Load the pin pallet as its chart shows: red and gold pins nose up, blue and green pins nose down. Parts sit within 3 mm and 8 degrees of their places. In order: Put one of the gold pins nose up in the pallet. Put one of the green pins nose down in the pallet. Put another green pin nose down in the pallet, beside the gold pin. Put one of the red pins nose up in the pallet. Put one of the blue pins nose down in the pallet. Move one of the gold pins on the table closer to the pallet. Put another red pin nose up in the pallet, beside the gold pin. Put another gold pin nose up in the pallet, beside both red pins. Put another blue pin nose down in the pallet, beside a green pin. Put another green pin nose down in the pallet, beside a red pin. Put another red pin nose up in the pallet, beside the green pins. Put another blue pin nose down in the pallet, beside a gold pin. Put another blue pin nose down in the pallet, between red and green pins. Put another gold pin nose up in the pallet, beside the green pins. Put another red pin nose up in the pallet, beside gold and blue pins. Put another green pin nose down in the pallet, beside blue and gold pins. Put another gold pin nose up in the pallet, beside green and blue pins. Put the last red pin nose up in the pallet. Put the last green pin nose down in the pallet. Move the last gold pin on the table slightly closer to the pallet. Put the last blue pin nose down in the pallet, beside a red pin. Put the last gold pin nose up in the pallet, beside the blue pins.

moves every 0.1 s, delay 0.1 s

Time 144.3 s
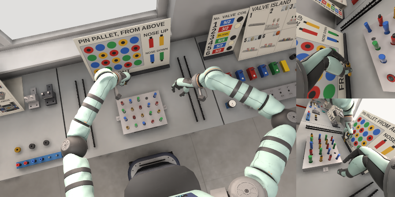C575 R540735320485596476415499552014t512521605i512557606m505537562e625682276 L478750336495599484436485425001t513469604i513448605m506463555e438699258

R530493487513500491500 L539496482477470475500t501495499i501504500
R527495488512500492500 L534499479481473476500i501505499m500500501
R522495490510499493500 L529501479486477479500i501507498
R516496493507499495500 L521503483490482484500t500493498i501508498m499500500
R510498495505500496500 L513504487494488489500m500500499
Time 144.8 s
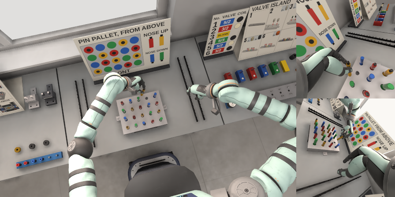C575 R554733315498600497414500552014t512521605i512557606m505537562e635674266 L498750326545581463468477408001t513469605i513448605m506463555e438707254

R506499497 L507504491497494494500
R503499498501500499500 L503503495499497497500t501494498i501506498
Lt501496499i500504499m500500501
L500499498500500499500
Lm500500502
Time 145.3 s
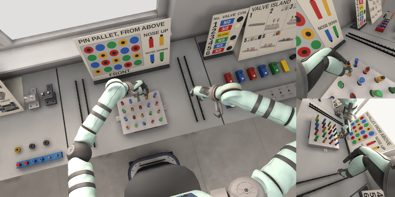C575 R556733315500600500415500552014t512521605i512557606m505537562e636673264 L500752324553577464472476407001t512470605i513448606m506463555e437710252

hold
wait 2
L498498499
R498499498
hold
L499499498
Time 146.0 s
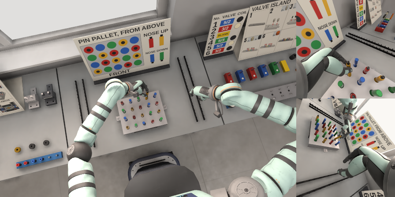C575 R556733314500600500415500552014t512521605i512557606m505537562e636673265 L500752324553577464472476407001t512470605i513448606m506463556e437710252

hold
hold
L500499500
L500501501500499500500
L500502501
R499498499 L500503500
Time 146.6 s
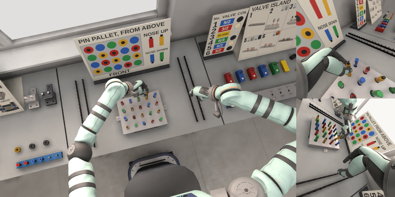C575 R556733314500600500415500552014t512521605i512557606m505537562e636673265 L500753325553577464473476407001t512470605i513448606m506463556e437710252

L500501501502500499500
L499500501504500499500
L498501495510500497500
L496502490515500495500
L496505489514500496500
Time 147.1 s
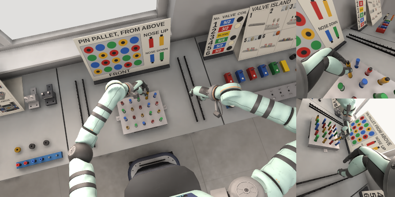C575 R556733315500600499415500552014t512521605i512557606m505537562e636673265 L500754325556579473472487405001t513470605i513448606m506463556e434715247

L496509491510500497500
L498509495506500498500
L500507498t500497499i501504499
L500504499t500499500i500501500
L499501499t500501500i500499500
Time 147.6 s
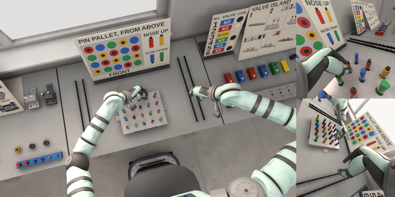C575 R556733315500600500415500552014t512521605i512557606m505537562e636673265 L499759322558579483472500404002t513470605i513448606m506463556e433721242

L499498499t500501500i499498500
L498495499t500502500i500498500
L495487500t500502500i500497500
L493480500t500507500i500494500m500500501
L493481499t500507500i500496500m500500502
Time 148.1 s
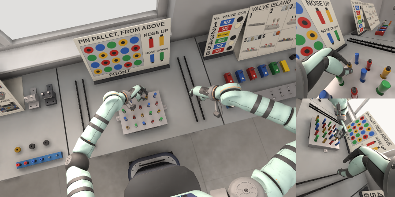C575 R556733315500600500415500552014t512521605i512557606m505537562e636673265 L498756323558579483472500404006t513473605i513445606m506463556e430719243

L492484496
L485482491m500500502
L476479486500501501500i500501500
L464477481501502504500m499500502
L456476477502504507500
